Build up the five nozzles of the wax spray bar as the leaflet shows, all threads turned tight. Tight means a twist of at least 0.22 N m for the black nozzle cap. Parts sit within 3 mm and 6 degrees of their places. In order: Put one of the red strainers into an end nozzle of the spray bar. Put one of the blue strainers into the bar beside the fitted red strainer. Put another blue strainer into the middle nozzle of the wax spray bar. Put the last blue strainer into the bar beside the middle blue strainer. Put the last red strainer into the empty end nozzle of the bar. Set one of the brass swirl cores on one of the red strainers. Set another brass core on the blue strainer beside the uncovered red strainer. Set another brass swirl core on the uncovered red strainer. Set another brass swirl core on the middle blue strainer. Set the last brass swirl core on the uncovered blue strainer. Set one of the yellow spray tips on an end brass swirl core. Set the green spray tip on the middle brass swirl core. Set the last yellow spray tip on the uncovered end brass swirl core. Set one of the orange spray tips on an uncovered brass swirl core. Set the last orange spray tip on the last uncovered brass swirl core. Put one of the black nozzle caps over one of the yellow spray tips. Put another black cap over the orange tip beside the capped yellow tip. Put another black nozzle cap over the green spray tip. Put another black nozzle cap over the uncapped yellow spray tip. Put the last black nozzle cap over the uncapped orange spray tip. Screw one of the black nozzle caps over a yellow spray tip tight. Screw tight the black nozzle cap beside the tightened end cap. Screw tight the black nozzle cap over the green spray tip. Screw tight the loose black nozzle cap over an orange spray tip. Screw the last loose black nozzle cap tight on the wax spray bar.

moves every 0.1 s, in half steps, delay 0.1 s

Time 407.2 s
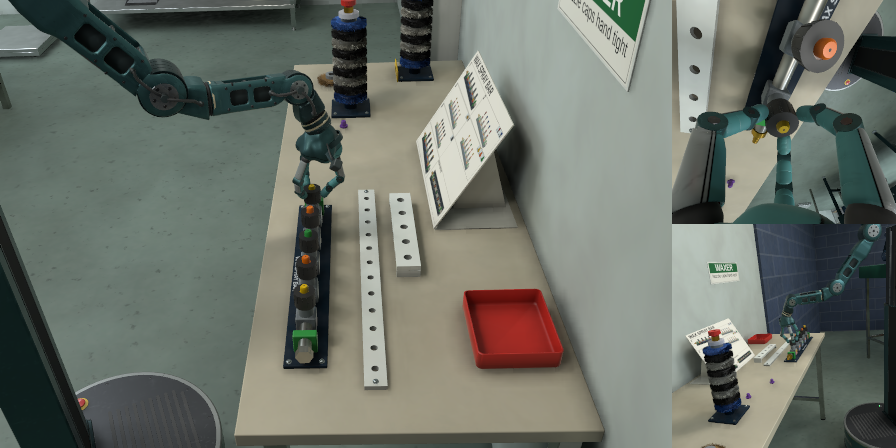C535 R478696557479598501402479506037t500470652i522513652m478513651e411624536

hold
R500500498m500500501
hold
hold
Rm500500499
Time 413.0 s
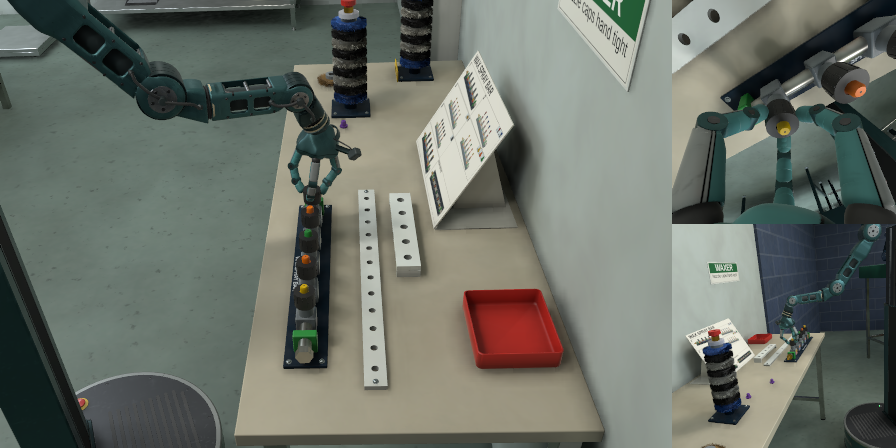C535 R478697557482598490414479453036t500470652i522513652m480512652e411625535

R500498502500478500500
R500500500500454500500
R498498500500422500500t500502500
R498496500500396500500t500503500
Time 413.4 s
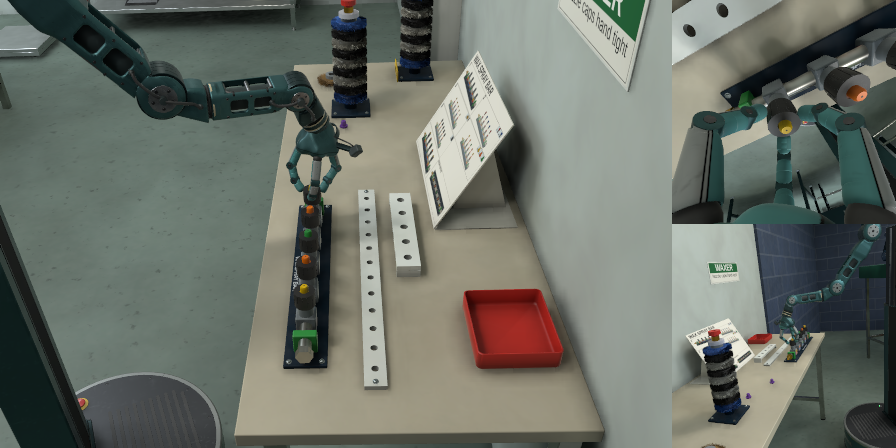C535 R478696557483598487422479441039t500468651i524514651m478512651e412624535

R498494500500384500500
R498494500500380500500
R498498500500380500500
R498498500500380500500i498499500
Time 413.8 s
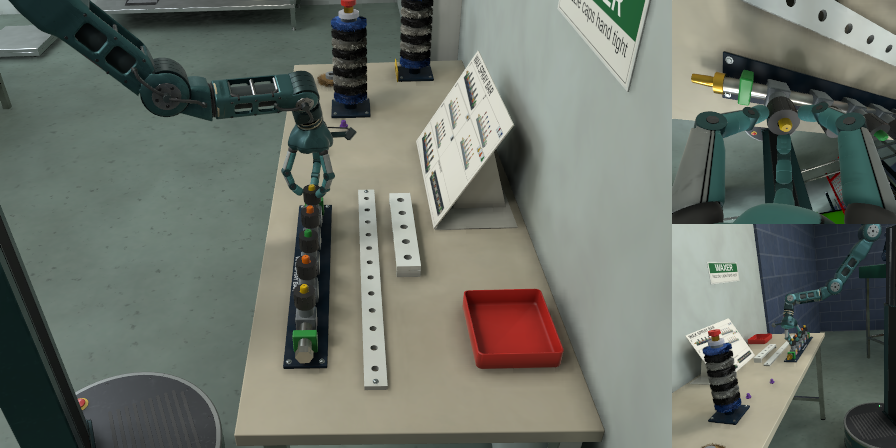C535 R478696557497598479485479403038t500471651i524514651m478512651e414622534

R500500500500382500500
R500502500500380502500
R498504500500380502500i497498499
R498504500500382500500
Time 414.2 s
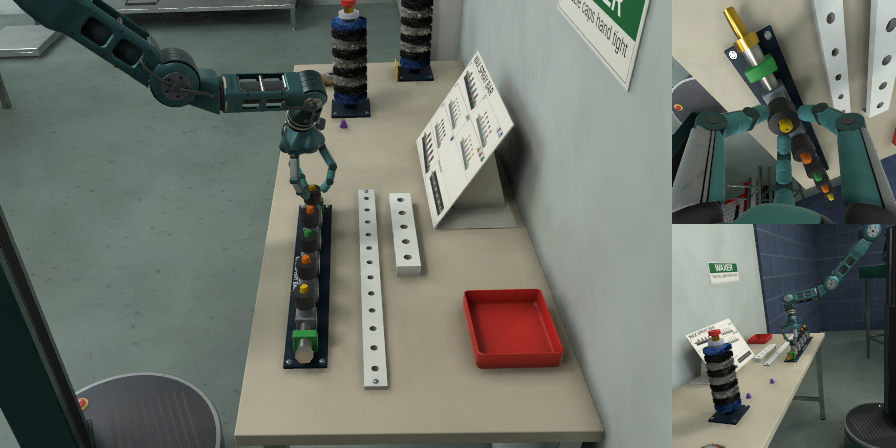C535 R478696557514598484563479425038t500471651i524514652m478513651e420618536

R498504498500382500500
R500504498498380500500m501500500
R500500500498380500500
R500500500500380500500
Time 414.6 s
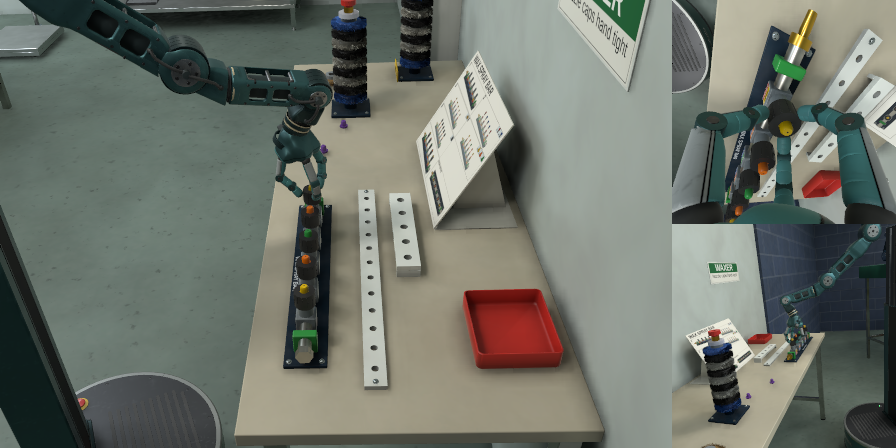C535 R478697556522598499598478497038t500471651i523514652m478513652e424613538

R500498498500380500500i497498499
R500498498500380500500m502499500
R500496500500382500500m502499500
R500496502500380500500m503498500
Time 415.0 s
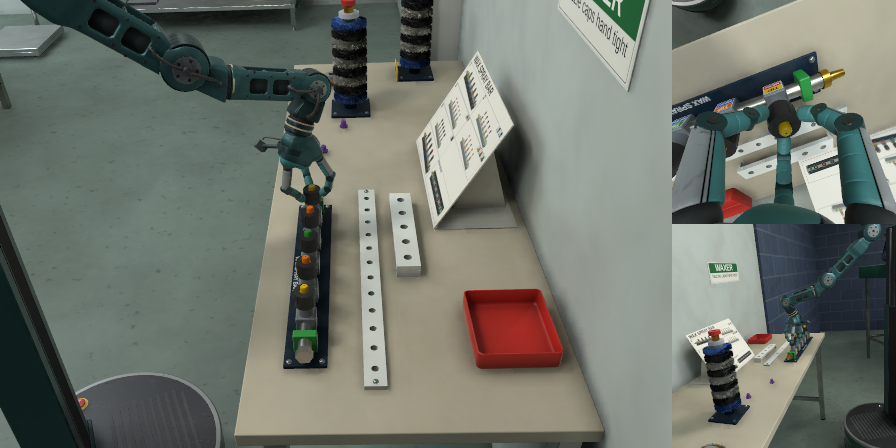C535 R478696557515598516567478571038t500471651i523513651m477513652e423613540

R502496502500380498500
R502496502500380498500i499499500m504498499
R502498502500380498500
R500500502500380498500m503498498
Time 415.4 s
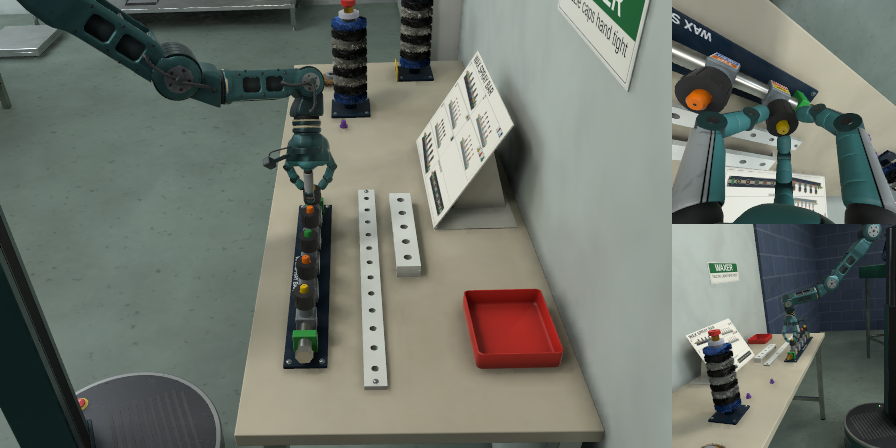C535 R478695557498598521492479597037t500471651i521512651m477513653e418618540

R500502502502380498500i500500499
R500504502502380500500i501500500
R500506502502380500500m504498498
R501506504502384498500t500501500i501501500
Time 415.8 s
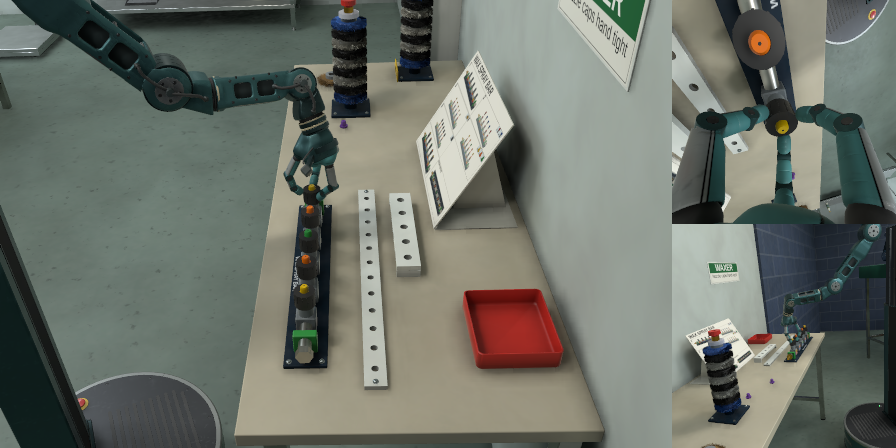C535 R478696557482598512422478558037t500471651i522512651m478513652e413622538

R501506504502400498500
R500504502502422500500
R500502502502454500500t500502500
R500502500
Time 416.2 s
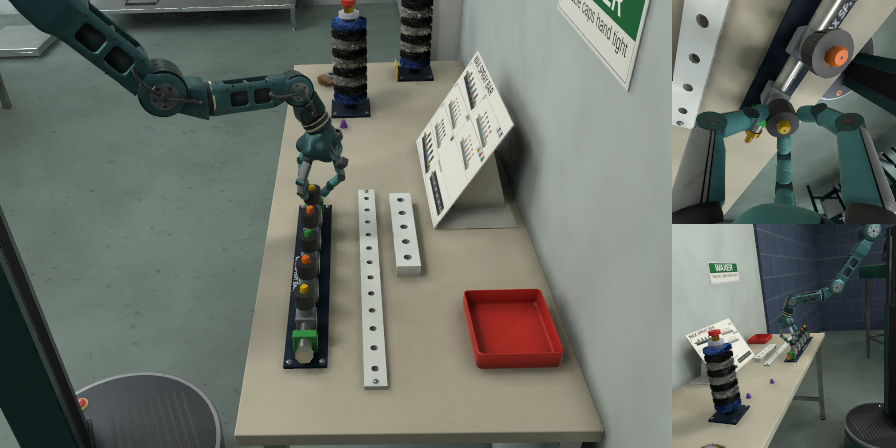C535 R478696557479598498403478494037t500471651i523513651m479512651e412624536

hold
Rm502499500
Rt500498501i500500501m499501501
R498504500502504500500i498499501m498501501
R498506500500508500500t500498501m498501501
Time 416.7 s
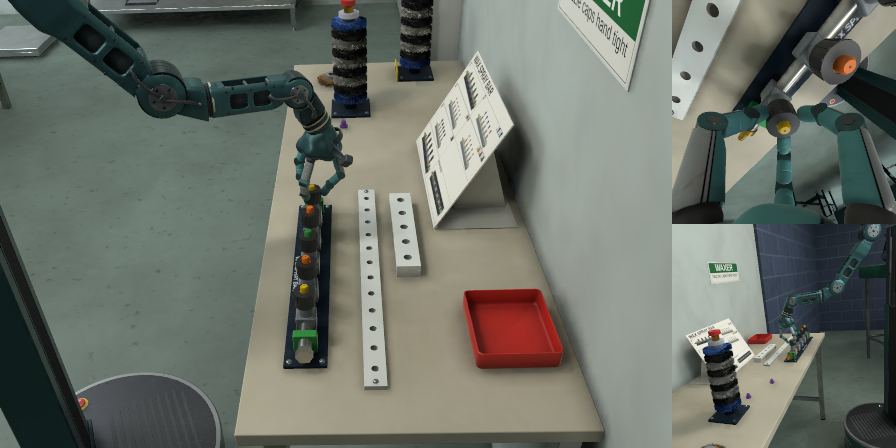C535 R478696557479598497403479486037t500471652i523513651m478513652e411624536

R500504500500506500500i497498501
Ri496498500
Ri499500500
R500498500500502500500t500505499i495497498m506497498
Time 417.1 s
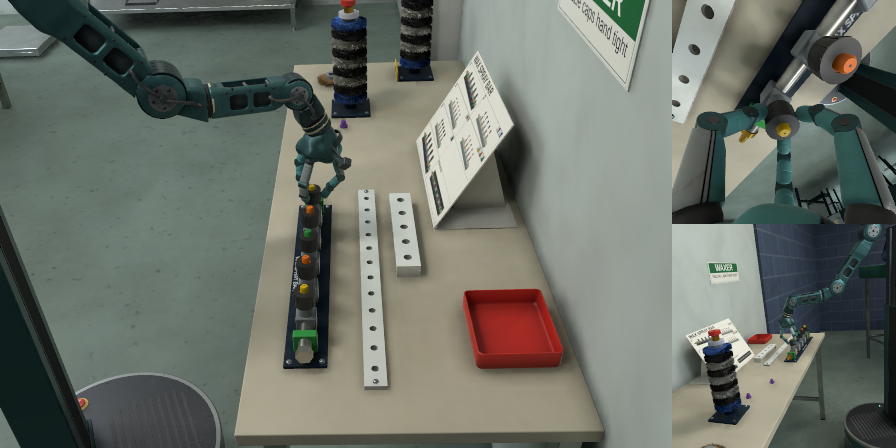C535 R478697557479598498403479489038t500469653i521512653m476514652e411624536

R500498500500508500500t500508498i492495496m509495497
R500500500500514500500t500506498i493496497m507496498
R500500502500518500500t500506498i492496497m507496498
R500500500500520500500t500507498i491495496m508496497
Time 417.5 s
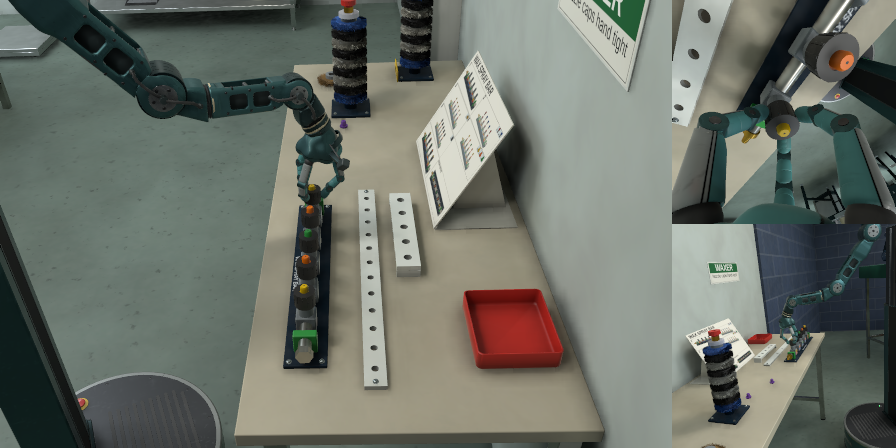C535 R478697557479598499402479496034t500471652i520512652m479512652e411624536

R500500500500520500500t500508497i489494495m509495496
R500500500500526500500m509495496
R500500500500556500500
R500500498500590500500
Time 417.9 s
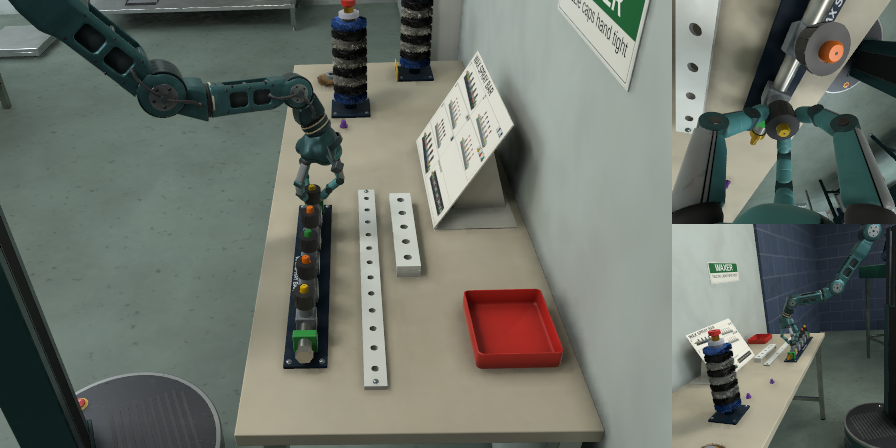C535 R478697557479598503403479513034t500471652i520511652m479512652e411624536

R498498498500612500500
R498498498500618500500t500509497m510495496
R498500498500618502500t500510497i488493494m512494495
R497500496498618502500t500511496i486492493m513493494
